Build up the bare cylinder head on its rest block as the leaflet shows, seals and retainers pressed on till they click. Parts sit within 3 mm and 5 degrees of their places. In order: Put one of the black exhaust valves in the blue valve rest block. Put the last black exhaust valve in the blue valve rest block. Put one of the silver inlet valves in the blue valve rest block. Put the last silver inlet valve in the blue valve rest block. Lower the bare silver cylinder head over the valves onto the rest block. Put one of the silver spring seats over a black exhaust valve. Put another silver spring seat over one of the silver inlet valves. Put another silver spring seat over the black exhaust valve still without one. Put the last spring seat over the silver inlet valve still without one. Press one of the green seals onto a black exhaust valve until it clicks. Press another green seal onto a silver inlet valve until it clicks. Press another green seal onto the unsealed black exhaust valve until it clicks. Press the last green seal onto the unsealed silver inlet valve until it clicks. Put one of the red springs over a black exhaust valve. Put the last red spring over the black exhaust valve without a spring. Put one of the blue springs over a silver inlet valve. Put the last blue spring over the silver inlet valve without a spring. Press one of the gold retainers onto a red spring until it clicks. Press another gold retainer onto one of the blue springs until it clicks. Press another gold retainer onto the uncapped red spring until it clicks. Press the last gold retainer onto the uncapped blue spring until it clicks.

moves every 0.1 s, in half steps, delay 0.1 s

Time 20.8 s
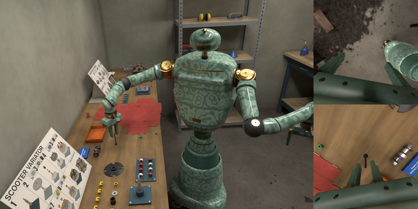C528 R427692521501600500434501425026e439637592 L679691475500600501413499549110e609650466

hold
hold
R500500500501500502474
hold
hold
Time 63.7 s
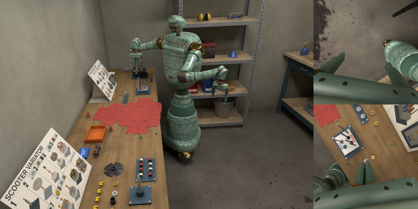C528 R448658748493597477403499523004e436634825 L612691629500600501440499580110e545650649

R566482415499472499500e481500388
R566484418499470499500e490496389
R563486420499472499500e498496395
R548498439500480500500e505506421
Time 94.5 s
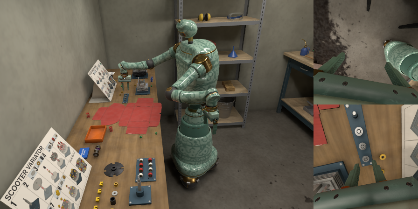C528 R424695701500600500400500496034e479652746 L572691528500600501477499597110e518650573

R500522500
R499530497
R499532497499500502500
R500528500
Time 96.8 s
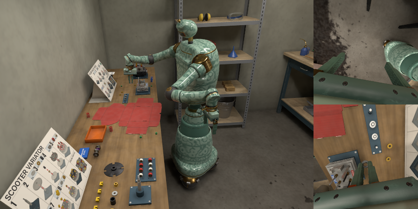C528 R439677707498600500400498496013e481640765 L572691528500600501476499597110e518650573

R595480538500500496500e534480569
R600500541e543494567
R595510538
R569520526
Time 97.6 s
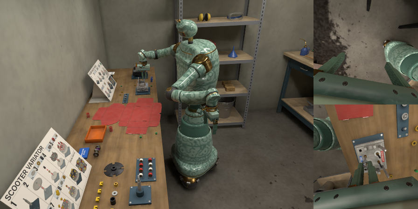C528 R465677718500600500400500496013e493639782 L573691528500600501476499597110e518650573

hold
R501514498
R502530496
R501544498
R500548500
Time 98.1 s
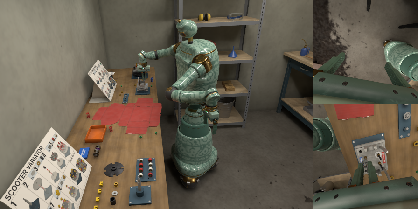C528 R466681717500600500400500496013e494642782 L572691528500600501477499597110e518650573

R502540501
R502528501e511524496
R500522500
R500520500
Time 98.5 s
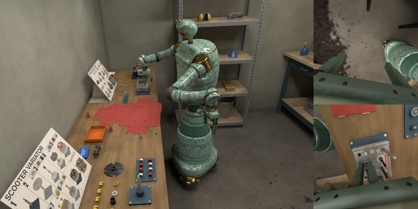C528 R466689717500600500400500496013e496646782 L572691528500600501477499597110e518650573

R500512500
hold
hold
R502500501500500500510
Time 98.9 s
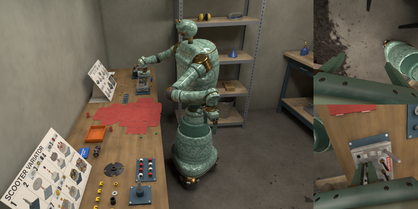C528 R465692717500600500400500496013e497648781 L573691528500600501477499597110e518650573

R502500501500500500506
hold
hold
hold
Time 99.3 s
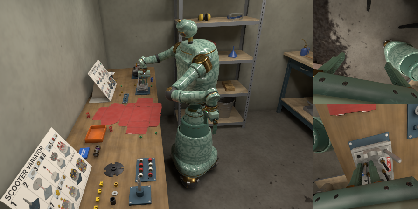C528 R466692717500600500400500496019e497648781 L572691528500600501477499597110e518650573

hold
R500480500
R500458500
R500432500
R495414496
R471422482
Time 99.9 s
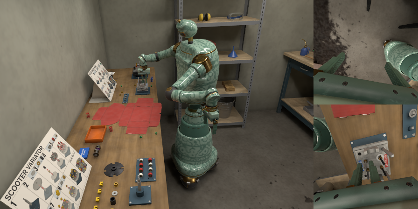C528 R465684717500600500400500496019e494643782 L572691528500600501477499597110e518650573

R444444464500500500515
R424476451e449498434
R415500446e453514422
R415522446e464528418
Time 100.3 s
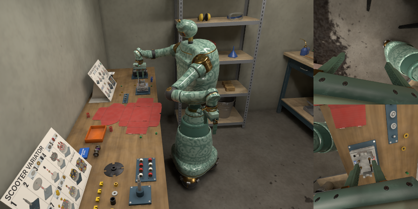C528 R455672711500600500400500496034e485637773 L573691528500600501477499597110e518650573

R420540449e473538416
R425554453e484548417
R428566455
R431574458
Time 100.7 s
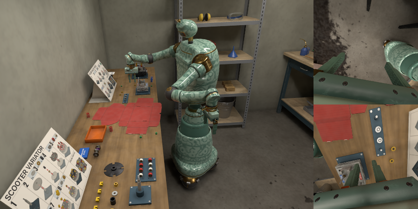C528 R438679700501600500400501496034e478643756 L573691528500600501476499597110e518650573

R440572463
R456560472
R471542482
R485524490
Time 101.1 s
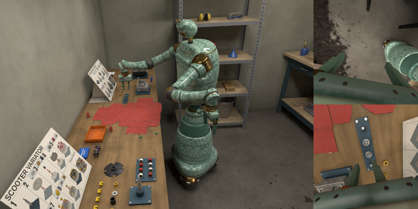C528 R426692692501600500400501496034e478651740 L572691528500600501477499597110e518650573

hold
R499502502
hold
R500502500499500502485
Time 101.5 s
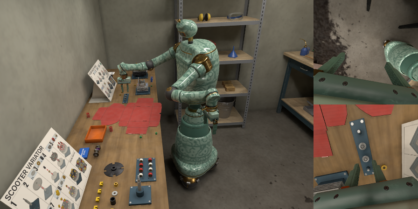C528 R424695691500600500400500496034e478651737 L572691528500600501477499597110e518650573

R500512500
R500522500
R501530498
R501532498
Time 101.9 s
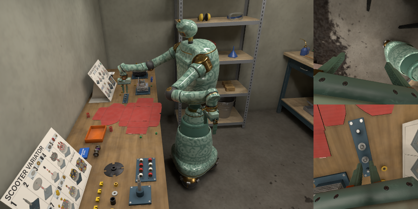C528 R424698691500600499400500496019e478653737 L573691528500600501477499597110e518650573

R501530498
R500522500
R502512501
hold
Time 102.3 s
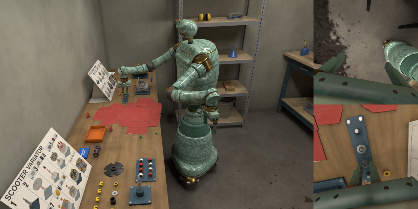C528 R424704691500600500400500496019e480655736 L572691528500600501477499597110e518650573

hold
R500500500500500500481
hold
hold
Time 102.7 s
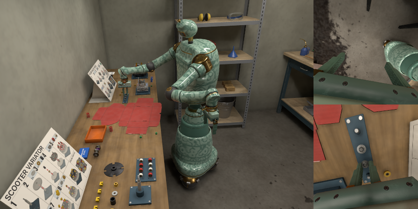C528 R424704691500600499400500496013e480655736 L573691528500600501476499597110e518650573

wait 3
R506482507
R513460515
R527434531
R541420544
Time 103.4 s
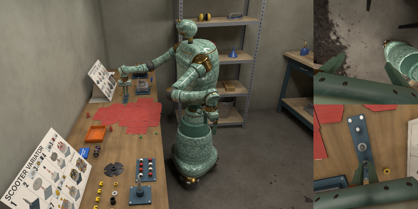C528 R425701692499600499400499496013e480654739 L572691528500600501477499597110e518650573

R548412554501500498500
R549410554
R550410557
R554416559
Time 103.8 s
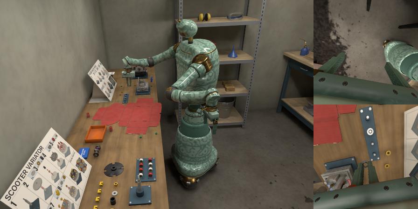C528 R433683702498600499400498496013e480647755 L572691528500600501477499597110e518650573

R560434569
R566460576e537466584
R567490578e552488582
R560518569e555504570
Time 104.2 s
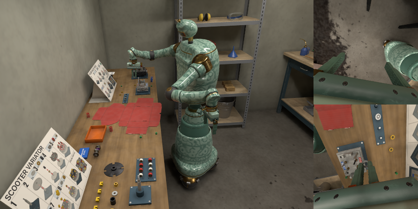C528 R445670715499600499400499496013e485637773 L573691528500600501477499597110e518650573

R539536543e542516542
R517542519
R505528504
hold
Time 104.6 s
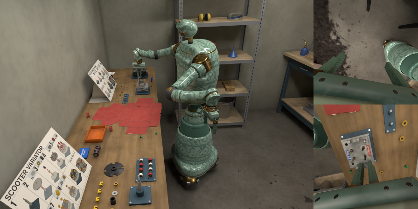C528 R454677725500600500400500496013e494641783 L573691528500600501476499597110e518650573

hold
hold
R500514500
R501530498
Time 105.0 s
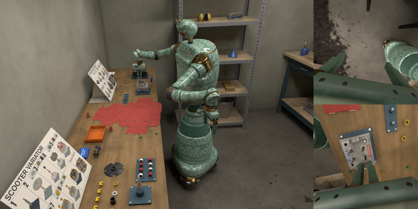C528 R454677725500600500400500496013e494641783 L573691528500600501477499597110e518650573

R501544498
R500548500
R500540500
R500528500
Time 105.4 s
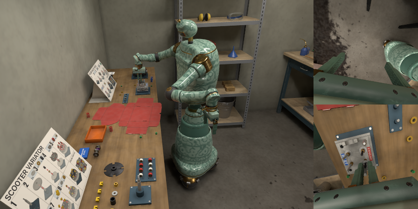C528 R454687725500600500400500496013e496646782 L572691528500600501477499597110e518650573

R500522500
R502520501
hold
R500504500
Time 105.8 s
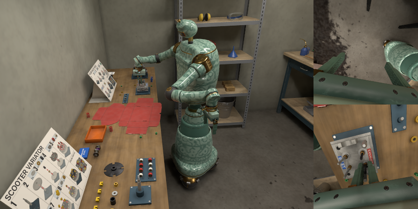C528 R454691725500600500400500496013e498649782 L572691528500600501477499597110e518650573

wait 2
R502498501500500500510
R502498501500500500506
hold
R500500500
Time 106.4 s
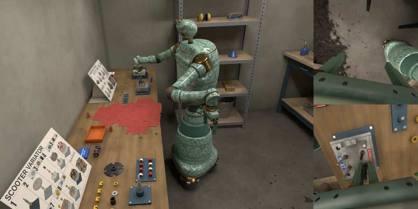C528 R454691725500600500400500496013e498649782 L573691528500600501477499597110e518650573

hold
hold
hold
hold
R502480501e496494500
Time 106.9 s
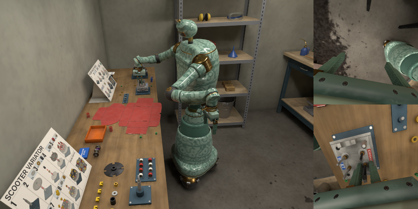C528 R454691725500600500400500496019e497649781 L573691528500600501477499597110e518650573

R502456501e490480502
R502426501e480458504
R501406498
R495398491
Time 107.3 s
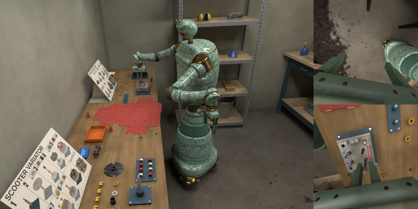C528 R454680725500600500400500496019e496645782 L573691528500600501476499597110e518650573

R487404481
R468440451501500498500
R451484426501500498515e441482428
R443518415
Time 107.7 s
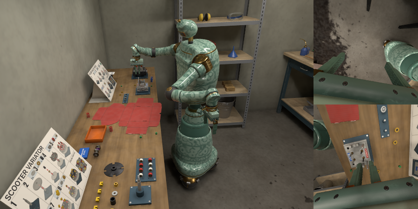C528 R448665716500600500400500496020e484632774 L573691528500600501476499597110e518650573

R441534414
R446550419
R448562422
R452572428
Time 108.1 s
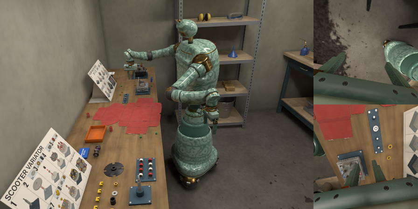C528 R438672701501600500400501496034e477636760 L572691528500600501477499597110e518650573

R455576432e497560408
R456578435498500504500
R459576438
R468562451
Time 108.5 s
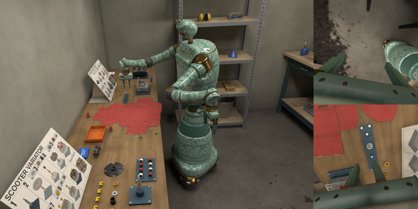C528 R428688687501600500400501496034e476646740 L572691528500600501477499597110e518651573

R479544466
R488524483
hold
hold
